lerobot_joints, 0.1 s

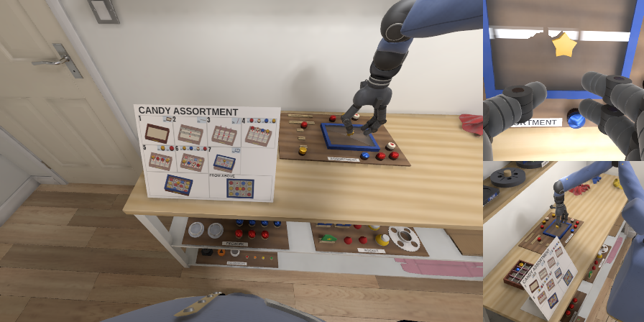R joints 130 40 -140 104 -67 20 -127, 763 -383 93, 0 -11 -99, 3 -99 11, 33, tips 0 -28 177, 15 27 178, -15 27 179. Torso joints 520. Base. Camera 134 4 554, 66 8 -74, 11 -99 0
{"j1.pos": 130.3, "j2.pos": 39.6, "j3.pos": -139.9, "j4.pos": 104.3, "j5.pos": -67.5, "j6.pos": 19.9, "j7.pos": -126.8, "grip.pos": 22, "thumb_x.pos": 0.0, "thumb_y.pos": -28.4, "thumb_z.pos": 176.7, "index_x.pos": 15.2, "index_y.pos": 27.1, "index_z.pos": 178.4, "middle_x.pos": -15.2, "middle_y.pos": 27.3, "middle_z.pos": 178.5, "t1.pos": 520.1, "forward.pos": 0.0, "left.pos": 0.0, "turn_left.pos": 0.0}

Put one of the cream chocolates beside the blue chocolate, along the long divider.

{"j1.pos": 132.0, "j2.pos": 43.5, "j3.pos": -142.7, "j4.pos": 102.9, "j5.pos": -67.9, "j6.pos": 19.7, "j7.pos": -132.9, "grip.pos": 22, "thumb_x.pos": 0.0, "thumb_y.pos": -28.6, "thumb_z.pos": 176.7, "index_x.pos": 15.2, "index_y.pos": 27.2, "index_z.pos": 178.4, "middle_x.pos": -15.2, "middle_y.pos": 27.4, "middle_z.pos": 178.5, "t1.pos": 519.8, "forward.pos": 0.0, "left.pos": 0.1, "turn_left.pos": 0.0}
